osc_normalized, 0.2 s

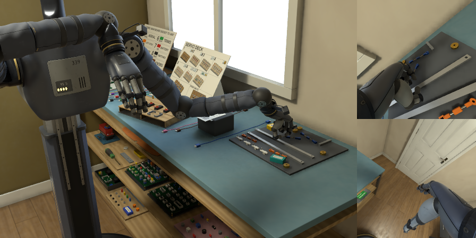R 435 73 1168, 0 0 -100, 100 0 0, 96, tips 15 -12 123, 21 106 124, 4 106 125, -13 107 122, -28 104 102. L 350 733 830, 0 0 -100, 2 -100 0, 9, tips 18 -30 106, 18 -65 107, 6 -43 74, -10 -40 66, -22 -39 60. Base. Camera 1358 -330 1544, -79 46 -40, 52 85 -5

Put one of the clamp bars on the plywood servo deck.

[0.000, 0.000, 0.000, 0.000, 0.000, 0.000, -1.00, 0.000, 0.000, 0.000, 0.000, 0.000, 0.000, 0.000, 0.000, 0.000, 0.000, 0.000, 0.000, 0.000, 0.000, 0.000, -0.006, -0.005, -0.054, 0.000, 0.000, 0.000, 0.82, 0.000, 0.000, 0.000, 0.000, 0.000, 0.000, 0.000, 0.000, 0.000, 0.000, 0.000, 0.000, 0.000, 0.000, 0.000, 0.000, 0.000, 0.000]
